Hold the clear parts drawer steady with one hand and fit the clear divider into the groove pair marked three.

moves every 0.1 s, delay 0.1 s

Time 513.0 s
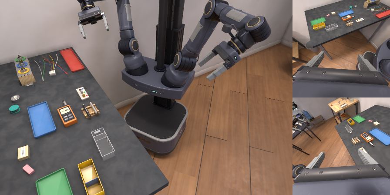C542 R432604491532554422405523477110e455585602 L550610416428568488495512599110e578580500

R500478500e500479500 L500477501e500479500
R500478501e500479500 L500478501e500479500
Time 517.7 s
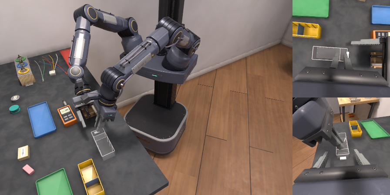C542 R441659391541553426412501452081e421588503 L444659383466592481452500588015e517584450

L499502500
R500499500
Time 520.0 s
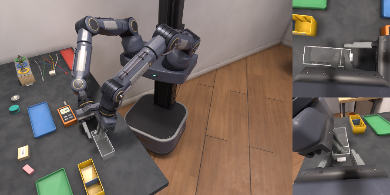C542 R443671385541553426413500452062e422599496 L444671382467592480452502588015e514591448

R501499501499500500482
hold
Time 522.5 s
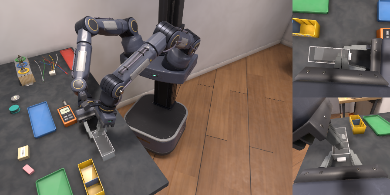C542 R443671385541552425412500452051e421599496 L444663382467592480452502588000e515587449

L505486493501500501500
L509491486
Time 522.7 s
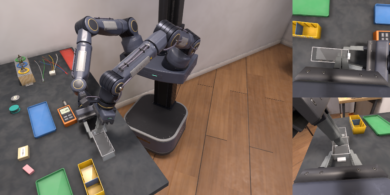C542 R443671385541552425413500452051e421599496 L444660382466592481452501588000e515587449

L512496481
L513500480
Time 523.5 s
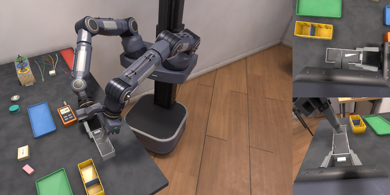C542 R443671385541552425413500451051e421599496 L450661370466592482452500588000e517596444

L501500501
hold
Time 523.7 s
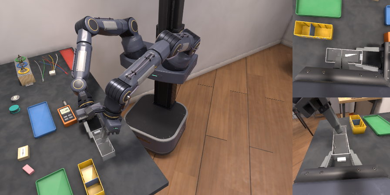C542 R443671385541552425413500451051e421600496 L450661370466592481452500588000e517596444

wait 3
L501501502
L501503502
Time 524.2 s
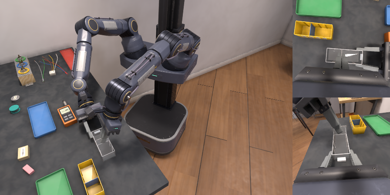C542 R443671385541552425413500451051e421600496 L450661370466592481452500588000e517596444

L501504501
L501504501
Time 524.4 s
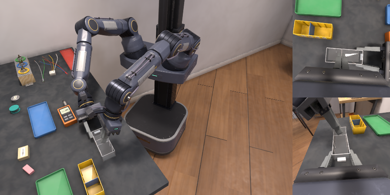C542 R443671385541552425413500451051e421600496 L450662371466592482452500588000e517596444

L501504501
L500505501
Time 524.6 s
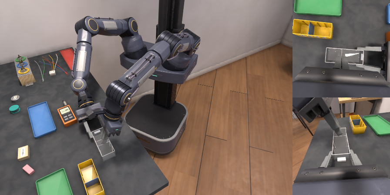C542 R443671385541552425413500451051e421600496 L450664371466592482452500588000e517596444

L500505501
L500505501
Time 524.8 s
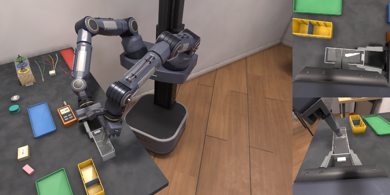C542 R443671385541552425413500451051e421600496 L450665371466592482452500588000e517597444

L501504501
L501505502
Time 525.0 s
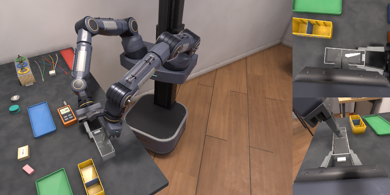C542 R443671385541552425413500451051e421600496 L450666370466592482452500588000e517597443

L501505501
L500504501
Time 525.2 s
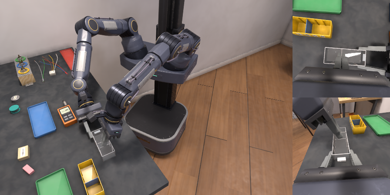C542 R443671385541552425413500451051e421600496 L450667371466592482452500588000e517597443

L500504501
L501505501
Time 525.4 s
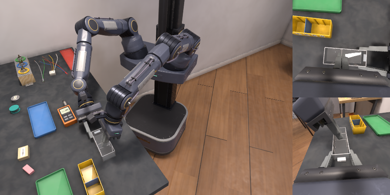C542 R443671385541552425413500451051e421600496 L450668370466592481452500588000e517598443

L501505501
L501505501
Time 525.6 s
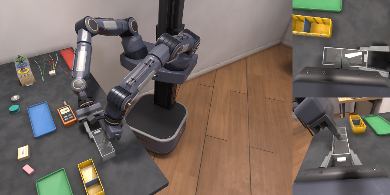C542 R443671385541552425413500451051e421600496 L450670370466592482452500588000e517598443

L501504501
L501504501
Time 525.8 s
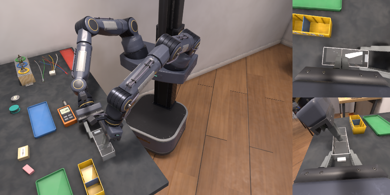C542 R443671385541552425413500451051e421600496 L450671370466592482452500588000e516599443

hold
hold
hold
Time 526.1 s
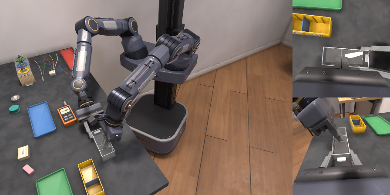C542 R443671385541552425413500452051e421600496 L450671370466592481452500588000e517599443

L500499501
hold
hold
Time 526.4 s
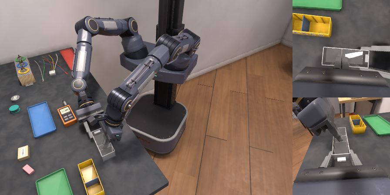C542 R443671385541552425413500452051e421600496 L450671370466592482452500588000e516599443

hold
L501499501500500500515
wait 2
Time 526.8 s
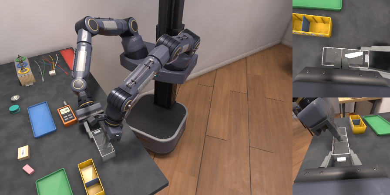C542 R443671385541552425413500452051e421600496 L450671370466592482452500588000e516599443

hold
R500500502500500500534
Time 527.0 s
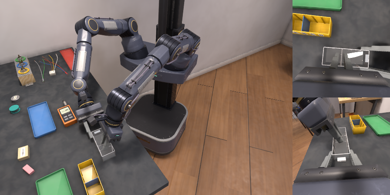C542 R443671385541552425413500452051e421600496 L450671370466592482452500588015e516599443

L500497502
L500493502
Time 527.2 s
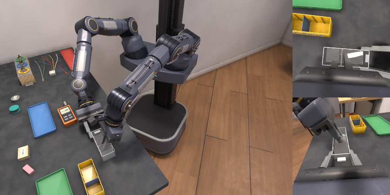C542 R443671385541552425413500451051e421600496 L450671370466592482452500588015e516599443

L501485502
L501475502
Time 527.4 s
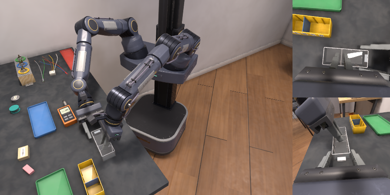C542 R443671385541552426413500451070e421600496 L450669370466592482452500588015e516599443

R500497501 L503467503
R499495503 L506463506500500500525
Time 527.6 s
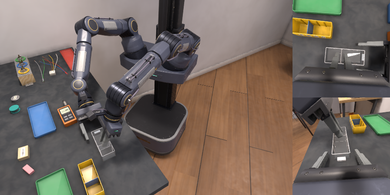C542 R443671385541552426413500452085e421600496 L450663371466592481452500588015e517596444

R496486510 L510463509
R491475518 L513463511500500500540
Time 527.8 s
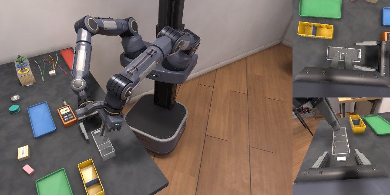C542 R442669387541552426413500451085e420597498 L453653372466592481452500588016e519589446

R486466525 L514468512500500500540
R484461528 L513474512500500500529
